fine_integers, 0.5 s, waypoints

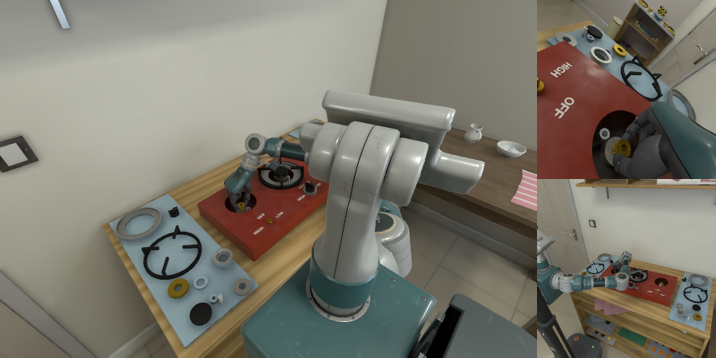R 555 -228 908, 0 2 -100, 6 100 2, 10, tips 16 29 124, 15 64 125, 6 45 63, -10 43 56, -22 41 51. Base. Camera -24 183 1558, 57 -55 -61, -71 -70 -4
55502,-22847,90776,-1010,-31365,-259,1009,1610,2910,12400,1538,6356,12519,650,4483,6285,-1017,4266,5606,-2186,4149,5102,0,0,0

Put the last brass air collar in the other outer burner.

55482,-22869,90510,-998,-31365,-246,1707,1146,2444,12387,1889,6778,12506,651,4482,6636,-1016,4165,5864,-2186,4049,5302,12,-4,5
